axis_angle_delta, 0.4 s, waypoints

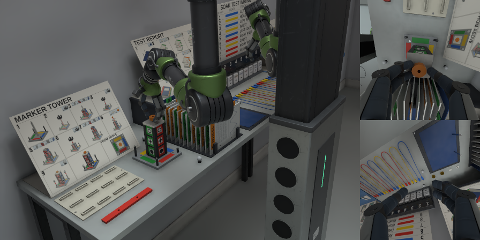R 336 -512 262, 29 -11 -95, 34 94 0, 50, tips 0 -34 145, 12 33 147, -12 33 147. L 431 82 169, 1 0 -100, 100 0 1, 27, tips 0 23 145, 12 -22 147, -12 -20 146. Base. Camera -462 914 715, 61 -67 -43, -76 -65 -6

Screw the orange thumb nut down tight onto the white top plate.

right position: 0.0 0.0 0.0; gripper: 5.0; index: 0.0 0.0 0.0; middle: 0.0 -0.1 0.0
left position: -0.7 -0.1 0.0; rotation: 0.00 0.01 1.00 9.9; gripper: 2.7; thumb: 0.0 0.0 0.0; index: 0.0 -0.1 0.0; middle: 0.0 -0.2 0.0
base: 0.0 -0.1 0.0
